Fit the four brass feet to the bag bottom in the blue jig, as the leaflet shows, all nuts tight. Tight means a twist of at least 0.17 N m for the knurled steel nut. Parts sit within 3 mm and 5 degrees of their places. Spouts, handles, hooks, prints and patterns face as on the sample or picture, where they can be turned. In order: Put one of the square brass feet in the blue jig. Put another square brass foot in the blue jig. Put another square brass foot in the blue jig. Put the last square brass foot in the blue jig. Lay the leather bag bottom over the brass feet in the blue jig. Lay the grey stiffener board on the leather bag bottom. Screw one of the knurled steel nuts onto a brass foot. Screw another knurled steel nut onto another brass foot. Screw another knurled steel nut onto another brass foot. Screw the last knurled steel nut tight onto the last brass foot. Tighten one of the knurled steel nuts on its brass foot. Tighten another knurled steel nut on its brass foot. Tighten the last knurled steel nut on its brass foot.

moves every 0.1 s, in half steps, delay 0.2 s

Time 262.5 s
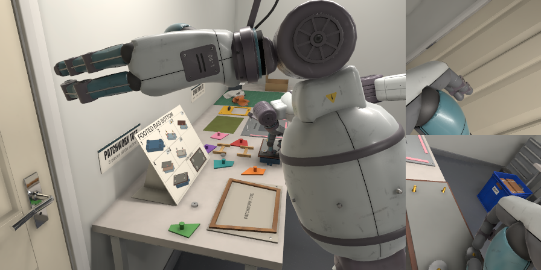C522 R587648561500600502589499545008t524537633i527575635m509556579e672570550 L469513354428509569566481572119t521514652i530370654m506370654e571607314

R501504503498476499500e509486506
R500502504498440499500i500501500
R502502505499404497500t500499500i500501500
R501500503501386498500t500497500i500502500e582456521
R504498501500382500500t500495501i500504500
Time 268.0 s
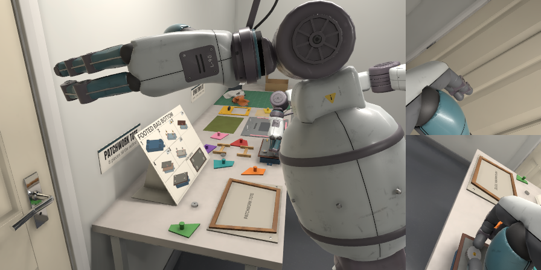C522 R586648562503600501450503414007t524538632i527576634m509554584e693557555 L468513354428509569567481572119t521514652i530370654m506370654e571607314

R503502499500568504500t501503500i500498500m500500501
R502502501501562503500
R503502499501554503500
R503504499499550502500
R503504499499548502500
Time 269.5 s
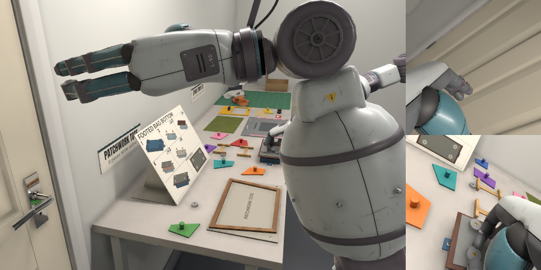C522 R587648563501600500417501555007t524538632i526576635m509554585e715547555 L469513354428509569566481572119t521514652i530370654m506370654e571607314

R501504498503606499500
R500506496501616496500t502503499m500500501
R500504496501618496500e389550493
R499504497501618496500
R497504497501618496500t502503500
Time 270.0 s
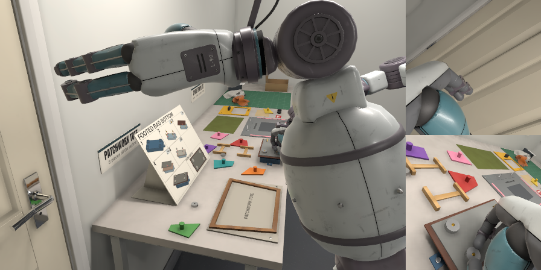C522 R588648562499600499488501599007t523538633i527576635m509554585e699555556 L469513354428509569566481572119t521514652i530370654m506370654e571607314

R497504497501618496500
R497504497500618496500e409544475
R498506499500586494500
R497506501500540494500
hold
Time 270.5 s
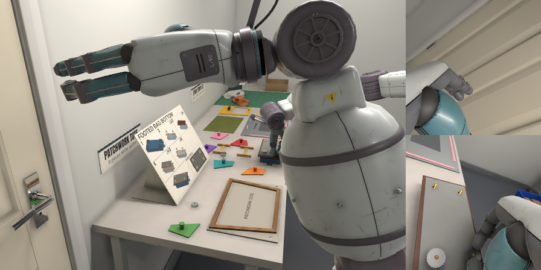C522 R588648561499600501580501560007t524538633i527576635m509554585e675567551 L468513354428509569566481572119t521514652i530370654m506370654e571607314

hold
Rt501502500
R501506503500498500500t500501500i500499500
R501506503500490500500t500499500i500501500
R501504503500476500500
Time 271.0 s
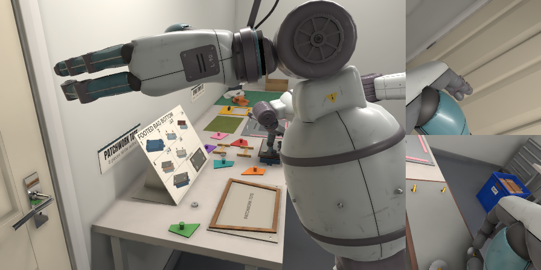C522 R587648561501600501590499545007t524538633i526576635m509554585e671569550 L469513354428509569566481572119t521514652i530370654m506370654e571607314

R500504504500440500500t500498500i500502500
R502500505500404500500e561464520
R503498503500384500500t500496501i499504500
R503496503500380500500t500496501
R501498503500380500500t500496500
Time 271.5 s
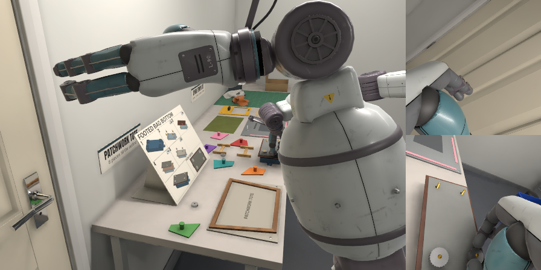C522 R587648562501600501565499576010t523536632i526578635m509554585e678565552 L468513355428510569566481572119t521514652i530370654m506370654e571607314

R499498502499380502500t501500500i500501500m500500502
R499500502499380502500i500501500m500500505
R499498502499382502500m500500505
R500498500499400504500t500501500m500500504
R500498500497418503500m500500503
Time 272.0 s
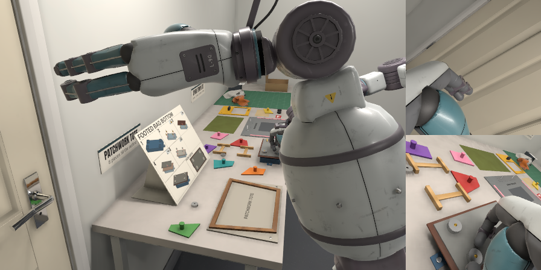C522 R587648563502600501465500594015t524533633i526582635m509554588e703554556 L468513355428509569567481572119t521514652i530370654m506370654e571607314

R498500499497426503500
R497500501497434501500
R497500501497444501500
R499498502497450501500
R499500502499452502500
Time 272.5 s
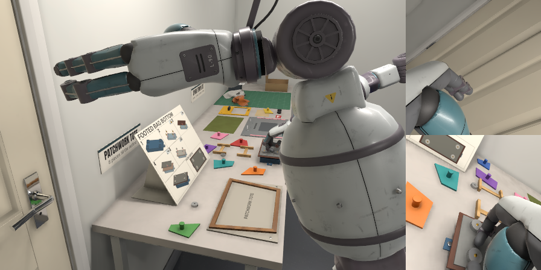C522 R587648562502600501410502544014t524533633i526582635m509554593e715547555 L468513354428509569566481572119t521514652i530370654m506370654e571607314

R497500501499454502500
R498500499497454501500
R498500499498452499500e481500503
R498500499500452500500
R496498499500450500500
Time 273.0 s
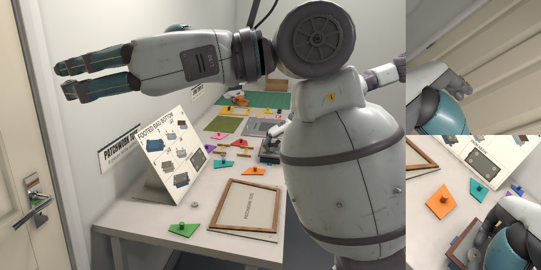C522 R586648562501600500400501502014t524533633i526582635m509554593e715546555 L468513354428509569566481572119t521514652i530370654m506370654e571607314

R498500499498450499500
R499502497498444499500
R498500499498432499500
R497500497498424499500
R499502497499412497500
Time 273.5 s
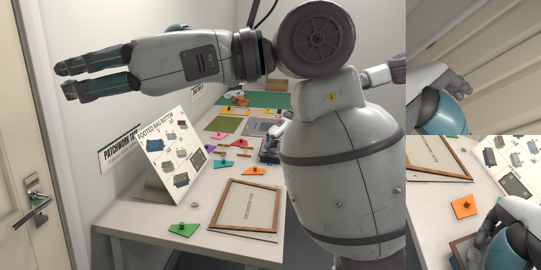C522 R586648562501600500409501458014t524533633i526582635m509554593e709549556 L468513354428509569566481572119t521514652i530370654m506370654e571607314

R500504496501396498500
R498504495501384498500
R500502496501380496500
R501502498502380494500e380522478
R501502498502380494500
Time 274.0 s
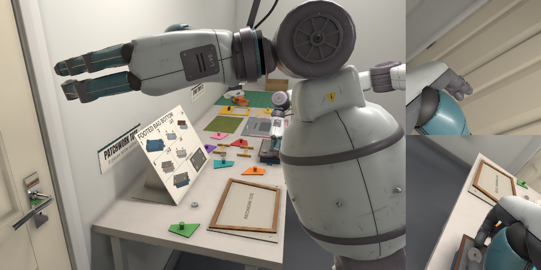C522 R586648561499600500472500404014t524533633i526582635m509554593e688559555 L468513355428510569566481572119t521514652i530370654m506370654e571607314

R501500498502410494500
R503502499502456494500
hold
R501500503
hold
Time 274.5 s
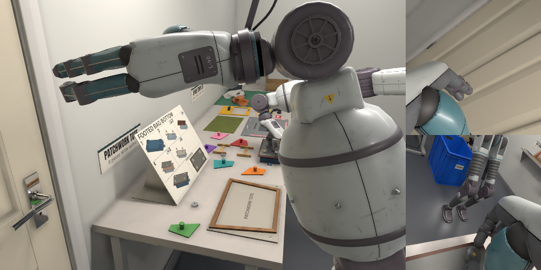C522 R586648561500600499552499415014t524533633i526582635m509554593e668563551 L468514354428510569566481572119t521514652i530370654m506370654e572607314

hold
Rt500502500i500498500
R501500498t500505500i500495500
hold
R502500501500504500500i501495500
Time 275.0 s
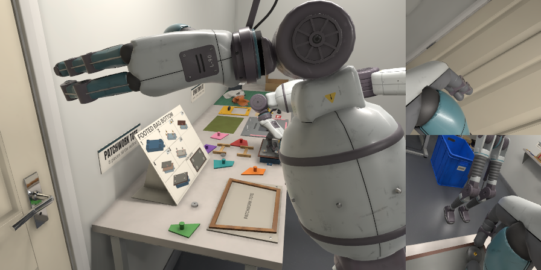C522 R586648561501600500552500415014t524534633i526582635m509554593e667563550 L468513354428510569566481572119t521514652i530370654m506370654e572607314

R500500500500510500500t500497500i501495500
R500500500500524500500t500498500i500499500
R499502502502556501500t501506497i501494497m500500498e539492511
R499502504502588501500t502514494i502488493m500499496
R500500504499604502500t502519492i503483491
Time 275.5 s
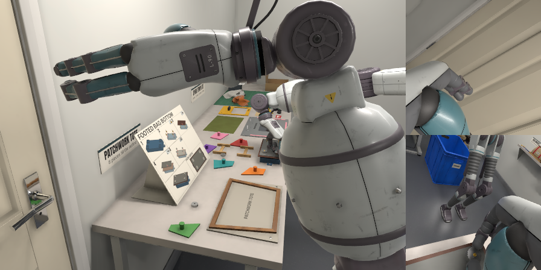C522 R586648561502600501545500411010t524535633i527576636m509554593e669563551 L468513354428509569566481572119t521514652i530370654m506370654e572607314

R502500505499608504500m500500496e604478519
R502500505499608504500t502519492i504481490m500500496
R502500505499608504500m500500496
R503502503499602504500m500500496
R506502502500594504500m500500496
